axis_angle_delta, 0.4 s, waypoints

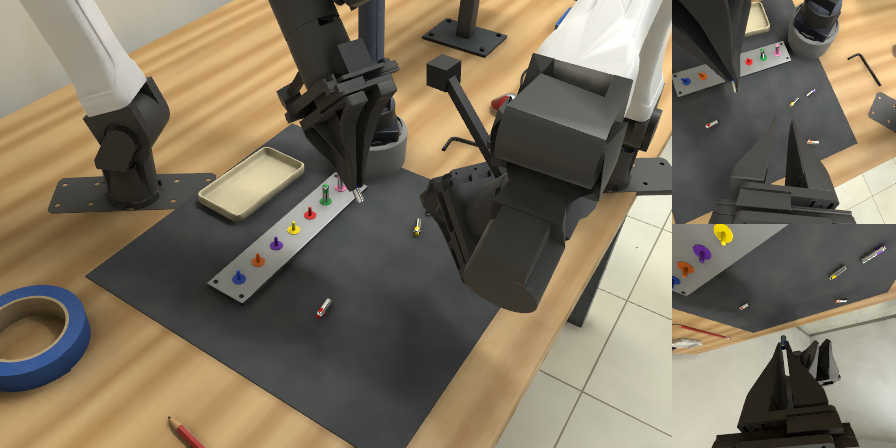R 187 -40 108, 61 36 -70, -53 84 -3, 7. L 212 43 101, -56 -24 -79, -34 94 -4, 18. Camera 728 -98 530, -74 6 -67, 7 100 1

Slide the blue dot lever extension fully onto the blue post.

right position: 2.6 -6.4 -2.0; rotation: -0.60 0.79 0.16 23.1; gripper: 0.0
left position: -0.8 2.9 0.1; rotation: 0.19 -0.59 -0.79 9.1
